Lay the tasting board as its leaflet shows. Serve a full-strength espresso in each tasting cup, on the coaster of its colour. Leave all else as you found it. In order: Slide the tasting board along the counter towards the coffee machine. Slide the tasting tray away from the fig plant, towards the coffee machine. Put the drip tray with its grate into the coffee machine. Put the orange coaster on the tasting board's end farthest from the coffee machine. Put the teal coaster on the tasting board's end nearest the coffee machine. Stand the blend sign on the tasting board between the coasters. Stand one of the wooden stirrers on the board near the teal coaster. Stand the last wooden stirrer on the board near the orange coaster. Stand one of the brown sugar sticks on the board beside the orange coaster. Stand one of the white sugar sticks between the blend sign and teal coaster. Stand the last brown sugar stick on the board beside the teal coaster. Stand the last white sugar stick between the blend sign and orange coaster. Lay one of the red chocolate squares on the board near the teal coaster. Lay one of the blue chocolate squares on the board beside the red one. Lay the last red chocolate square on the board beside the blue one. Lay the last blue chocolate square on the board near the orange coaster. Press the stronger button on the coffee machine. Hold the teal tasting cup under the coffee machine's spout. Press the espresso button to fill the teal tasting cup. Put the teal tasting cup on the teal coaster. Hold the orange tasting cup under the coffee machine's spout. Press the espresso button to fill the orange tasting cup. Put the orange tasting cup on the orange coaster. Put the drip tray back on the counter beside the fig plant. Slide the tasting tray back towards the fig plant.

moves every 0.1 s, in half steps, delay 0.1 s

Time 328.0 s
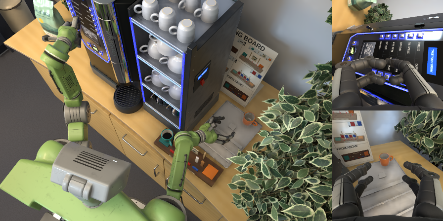C563 R572839403582540541545499411072t519456646i518544646m482544646r482455646e501838306 L405738469506541591511409540000t501500647i518489608m482489608r482511608e403787395

R570542555502506499500
R558536547503504501500
R546528536501502502500
R529518521
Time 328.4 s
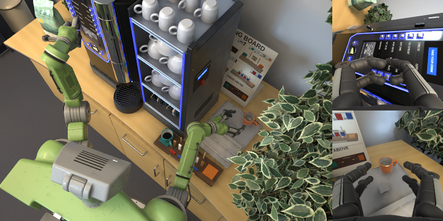C563 R583846413583540538542500409072t519456646i518544646m482544646r482455646e507834318 L405738469506541591511409540000t501500647i518489608m482489608r482511608e403787395

R514508508
R504502500502500499500
R501500497
hold
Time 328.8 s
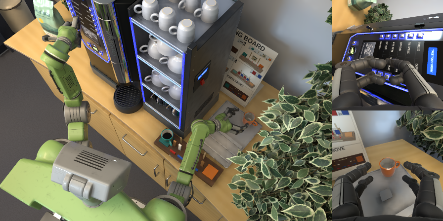C563 R586848415584539538541500409072t519456646i518544646m482544646r482455646e508834319 L405738469506541591511409540000t501500647i518489608m482489608r482511608e403787395

R507508502t500499500i500501500m500501500
R519522506
R532532511501498502500
R542538514501496502500
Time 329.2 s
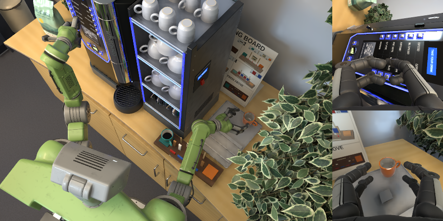C563 R589851416584539538542500409073t519455646i518545646m482544646r482455646e510833321 L405738469506541591511409540000t501500647i518489608m482489608r482511608e403787395

R542538514
R537532512500498500500
R530522512
R527512509
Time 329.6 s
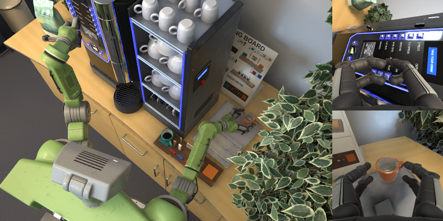C563 R597859420583540539543500410074t519455646i518545646m482545646r482455646e514831325 L405738469506541591511409540000t501500647i518489608m482489608r482511608e403787395

R518506504
R506502500
hold
hold
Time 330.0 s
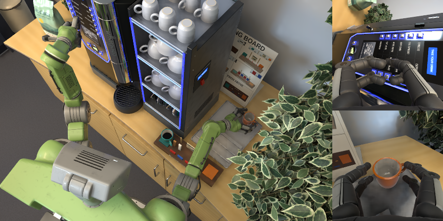C563 R600861421583540540543500410074t519455646i518545646m482545646r482455646e515830326 L405738469506541591511409540000t501500647i518489608m482489608r482511608e403787395

hold
Rt500503500i500497500m500497500r500503500
Rt500509500i500491500m500491500r500509500
Rt500512500i500488500m500488500r500512500
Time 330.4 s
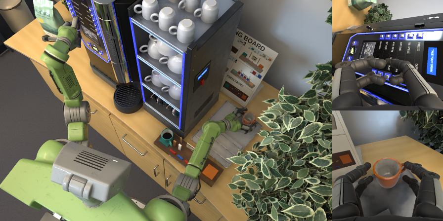C563 R600861421583540540543500410070t519457646i518543646m482543646r482457646e515830326 L405738469506541591511409540000t501500647i518489608m482489608r482511608e403787395

Rt500512500i500488500m500488500r500512500
Rt500511500i500488500m500489500r500511500
Rt500505499i500491499m500493499r500507499
Rt500511497i500481495m500484496r500515496
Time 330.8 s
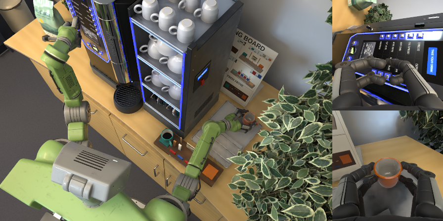C563 R600861421583540540543500410052t519467647i518535647m482533647r482469647e515830326 L405738469506541591511409540000t501500647i518489608m482489608r482511608e403787395

Rt500517495i500473492m500476492r500522493
R501496497m500477493
R498478494t500516496
R491456486
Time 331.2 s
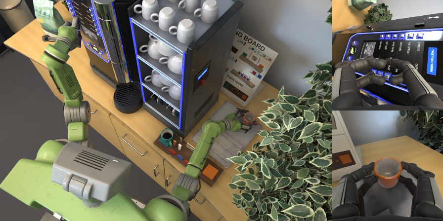C563 R600860421583540540543500410051t519468646i518534647m482531646r482470646e515830326 L405738469506541591511409540000t501500647i518489608m482489608r482511608e403787395

R475442469i500475493
R461438453
R450434440
R445430433500498500500
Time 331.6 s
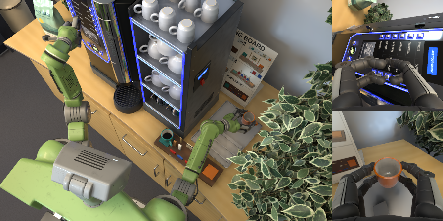C563 R592846412582540540544500410050t519468646i518534647m482531646r482470646e510834317 L405738469506541591511409540000t501500647i518489608m482489608r482511608e402787395

R439436429500496500500
R432446427500492500500
R425460426499488498500e462522422
R419470426499484498500e461522414
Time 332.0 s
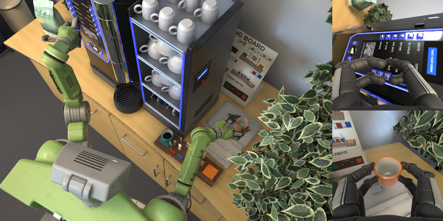C563 R580835399580540545548501413050t519468646i518534647m482531646r482470646e502838301 L405738469506541591511409540000t501500647i518489608m482489608r482511608e403787395

R414482425500480500500e462516403
R414488425500476500500e461508395
R413494428500474500500e463500390
R411496429500474500500e468492386
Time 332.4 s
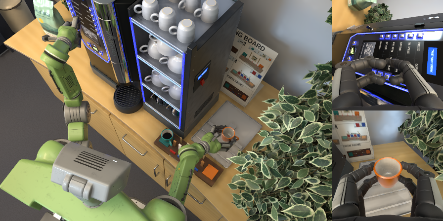C563 R561832384572540557562500422050t519468646i518534647m482531646r482470646e493840279 L405738469506541591511409540000t501500647i518489608m482489608r482511608e403787395

R410496431500474500500e474486386
R407496439500474500500e484480389
R400498456500474500500e505478406 L501498497
R395500477500476500500
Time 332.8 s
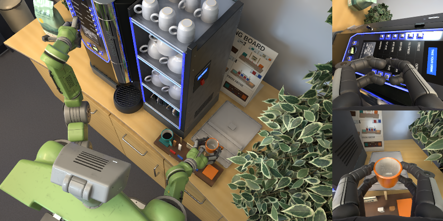C563 R537831370558540571577500437050t519468646i518534647m482531646r482470646e491836256 L405738469506541591511409540000t501500647i518489608m482489608r482511608e403787395

R394504508500478500500
R397506534500480500500
R403508556500484500500
R408506567500486500500
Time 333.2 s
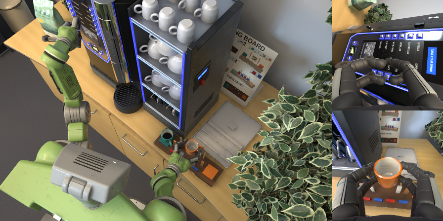C563 R518832375549540578585500447050t519468646i518534647m482531646r482470646e500837258 L405738469506541591511409540000t501500647i518489608m482489608r482511608e403787395

R408506569501488502500
R410506568501488502500
R410508568500486500500
R413506569500486500500
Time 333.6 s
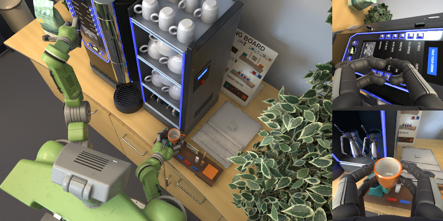C563 R499834390542540581589500454050t519468646i518534647m482531646r482470646e498840275 L405738469506541591511409540000t501500647i518489608m482489608r482511608e403787395

R413506569501488502500
R413506569501488502500
R415508568500488500500
R415508568500488500500
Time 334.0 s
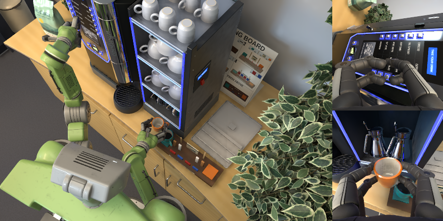C563 R477836408535540585592499462050t519468646i518534647m482531646r482470646e490840292 L405738469506541591511409540000t501500647i518489608m482489608r482511608e403787395

R416510566501488502500
R416510566
R418514565501494502500
R420514566
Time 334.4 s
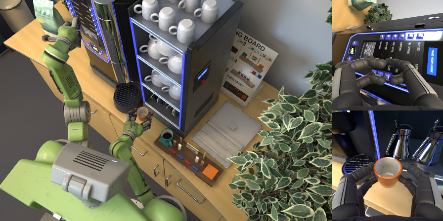C563 R459838423531540586594500467050t519468646i518534647m482531646r482470646e479837306 L405738469506541591511409540000t501500647i518489608m482489608r482511608e403787395

R422516566500496500500r500520495
R426516564
R435516567
R451514570
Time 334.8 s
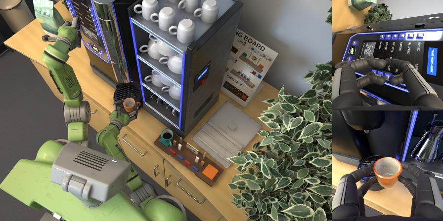C563 R444842435530540587595499468050t519468646i518534647m482531646r482470646e468829320 L405738469506541591511409540000t501500647i518489608m482489608r482511608e403787395

R478512568
R502510561
R514508555
R517506545
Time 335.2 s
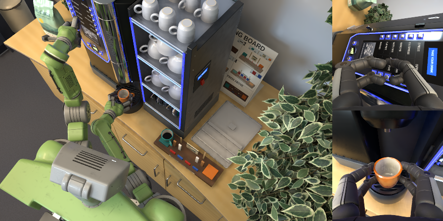C563 R440844450530540587595499468050t519468646i518534647m482531646r482470646e464822331 L405738469506541591511409540000t501500647i518489608m482489608r482511608e403787395

R512510527
R508512510
R504508500
hold
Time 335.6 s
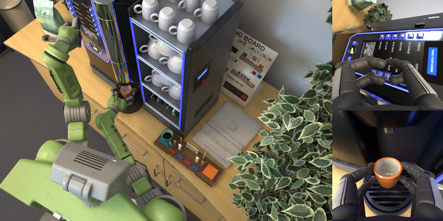C563 R442847455529540587595500468050t519468646i518534647m482531646r482470646e464820334 L405738469506541591511409540000t501500647i518489608m482489608r482511608e403787395

hold
hold
L488486509504498500500
L474474521508496499500
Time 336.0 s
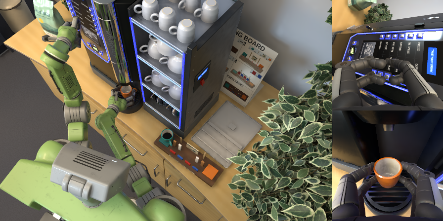C563 R442847455529540587595500468050t519468646i518534647m482531646r482470646e464820334 L404737470505540592511409539000t501500647i518489608m482489608r482511608e402787396

L459464533511494500500
L450456542513492501500
L445448548517492500500
L446446550519492499500
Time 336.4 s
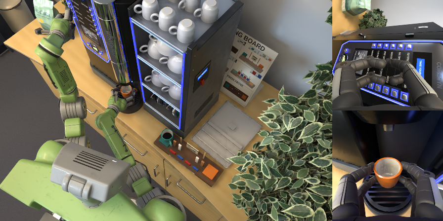C563 R442847455529540587595500468050t519468646i518534647m482531646r482470646e464820334 L394728479501532595509406532000t501500647i518489608m482489608r482511608e397782400

L466456551515494501500
L491470550511496500500
L514484544
L525494533504498500500
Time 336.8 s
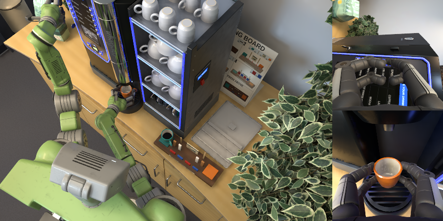C563 R442847455529540587595500468050t519468646i518534647m482531646r482470646e464820334 L390722491498525597508404525000t501500647i518489608m482489608r482511608e396778404

L524498523
L518498515
L512498510
L511498507t499500500
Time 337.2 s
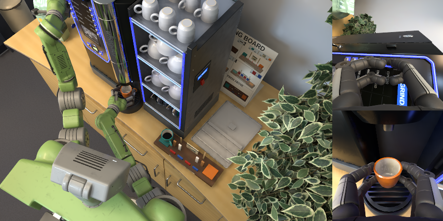C563 R442847455529540587595500468050t519468646i518534647m482531646r482470646e464820334 L393721495497524597508403524000t501498646i518489608m482489608r482511608e399777405

L511500507
L508502505t499503501
L503504497t498505501
L498502488t498506502
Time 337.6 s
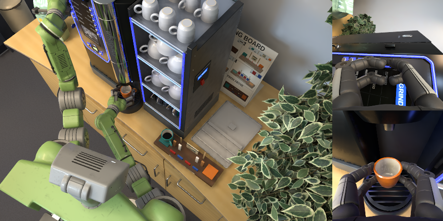C563 R442847455529540587595500468050t519468646i518534647m482531646r482470646e464820334 L393721496497524597508403524000t501496645i518489608m482489608r482511608e399777405

Ri501474492m501478494r501520495 L494498485
L493496481
L489500472t499503501
L491506465497502499500t500502501
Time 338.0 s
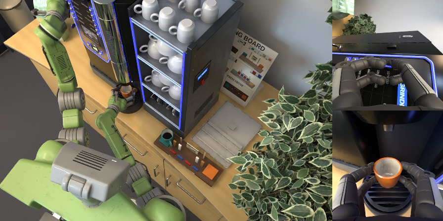C563 R442847456529540587595500468050t519468646i518534646m482531646r482470646e464820334 L392722492497524597508403524000t499502647i518489608m482489608r482511608e398779404

L505516457494504500500
L523526453489504500500t501500500
L537536445487506500500t501499500
L545542438485506501500t501498499
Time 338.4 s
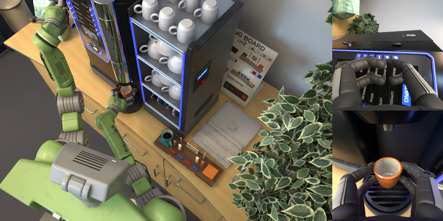C563 R442847455529540587595500468050t519468646i518534646m482531646r482470646e464820334 L394726484499529596509405529000t500502648i518489608m482489608r482511608e398782401

L543542439485506501500
L540536447485506499500
L533530456487506500500
L523524466489504500500
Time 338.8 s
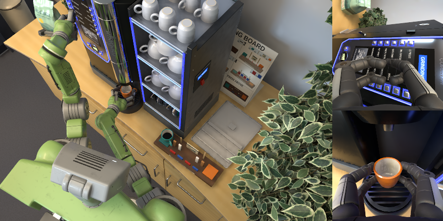C563 R442847455529540587595500468050t519468646i518534646m482531646r482470646e464820334 L404736471504538592511408537000t500500647i518489608m482489608r482511608e403787396

L514512480
hold
hold
L501498497
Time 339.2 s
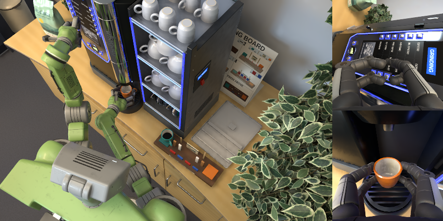C563 R442847455529540587595500468050t519468646i518534646m482531646r482470646e464820334 L405738469505541591511409540000t500500647i518489608m482489608r482511608e403787395

hold
hold
hold
hold
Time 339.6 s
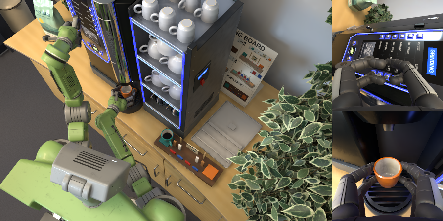C563 R442847455529540587595500468050t519468646i518534646m482531646r482470646e464820334 L405738469505541591511409540000t500500647i518489608m482489608r482511608e404787395

hold
hold
hold
hold
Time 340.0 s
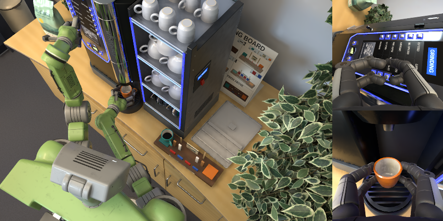C563 R442847455529540587595500468050t519468646i518534646m482531646r482470646e464820334 L405738469505541591511409540000t500500647i518489608m482489608r482511608e404787395

hold
hold
hold
hold
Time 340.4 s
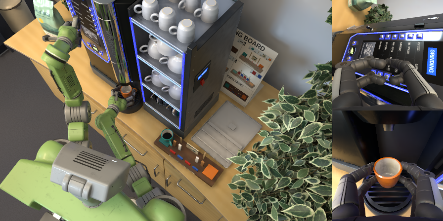C563 R442847455529540587595500468050t519468646i518534646m482531646r482470646e464820334 L405738469505541591511409540000t500500647i518489608m482489608r482511608e404787395

hold
hold
hold
hold
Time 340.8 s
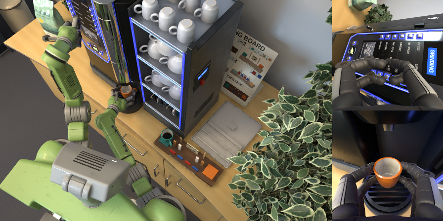C563 R442847455529540587595500468050t519468646i518534646m482531646r482470646e464820334 L405738469505541591511409540000t500500647i518489608m482489608r482511608e404787395

hold
hold
hold
hold
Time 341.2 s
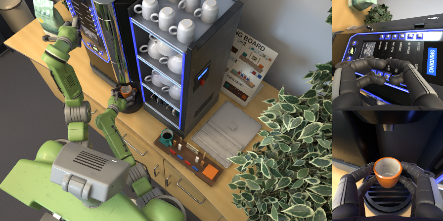C563 R442847455529540587595500468050t519468646i518534646m482531646r482470646e464820334 L405738469505541591511409540000t500500647i518489608m482489608r482511608e404787395

hold
hold
hold
hold
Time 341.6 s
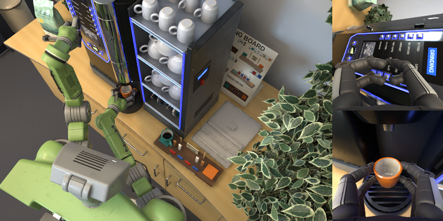C563 R442847455529540587595500468050t519468646i518534646m482531646r482470646e464820334 L405738469505541591511409540000t500500647i518489608m482489608r482511608e404787395

hold
hold
hold
hold
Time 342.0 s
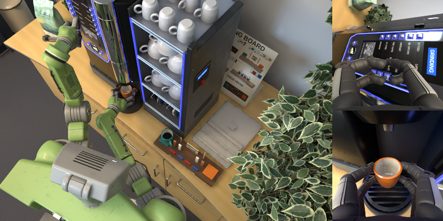C563 R442847455529540587595500468050t519468646i518534646m482531646r482470646e464820334 L405738469505541591511409540000t500500647i518489608m482489608r482511608e404787395

hold
hold
hold
hold
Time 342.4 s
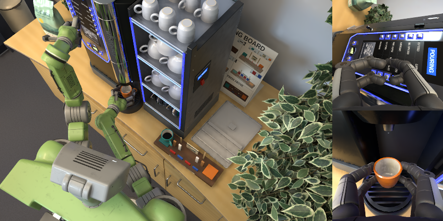C563 R442847455529540587595500468050t519468646i518534646m482531646r482470646e464820334 L405738469505541591511409540000t500500647i518489608m482489608r482511608e404787395

hold
hold
Ri501474492m501479494r501520495
hold
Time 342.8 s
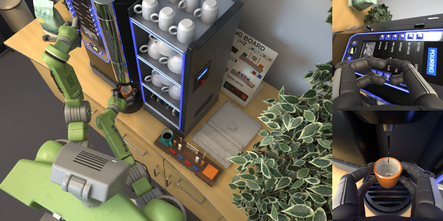C563 R442847455529540587595500468050t519468646i518534646m482531646r482470646e464820334 L405738469505541591511409540000t500500647i518489608m482489608r482511608e404787395

hold
hold
hold
hold
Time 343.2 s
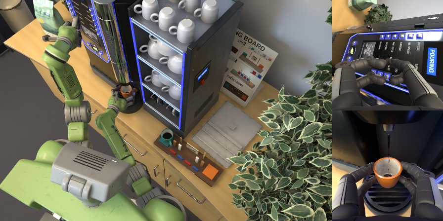C563 R442847455529540587595500468050t519468646i518534646m482531646r482470646e464820334 L405738469505541591511409540000t500500647i518489608m482489608r482511608e404787395

hold
hold
hold
Ri501474492m501479494r501520495
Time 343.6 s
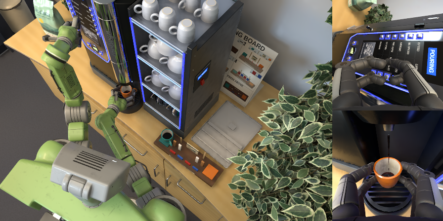C563 R442847455529540587595500468050t519468646i518534646m482531646r482470646e464820334 L405738469505541591511409540000t500500647i518489608m482489608r482511608e404787395

Ri501474492m501479494r501520495
Ri501474492m501479494r501520495
Ri501474492m501479494r501520495
Ri501474492m501479494r501520495
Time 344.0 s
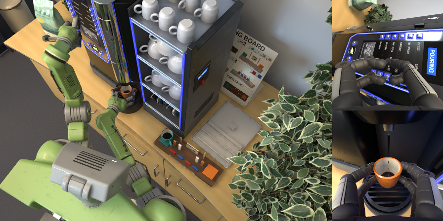C563 R442847455529540587595500468050t519468646i518534646m482531646r482470646e464820334 L405738469505541591511409540000t500500647i518489608m482489608r482511608e404787395

Ri501474492m501479494r501520495
Ri501474492m501479494r501520495
Ri501474492m501479494r501520495
Ri501474492m501479494r501520495
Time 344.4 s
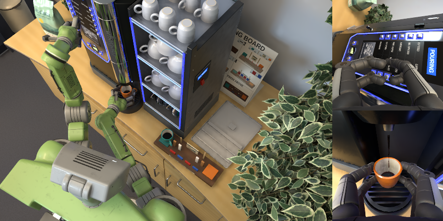C563 R442847455529540587595500468050t519468646i518534646m482531646r482470646e464820334 L405738469505541591511409540000t500500647i518489608m482489608r482511608e404787395

Ri501474492m501479494r501520495
Ri501474492m501479494r501520495
Ri501474492m501479494r501520495
Ri501474492m501479494r501520495
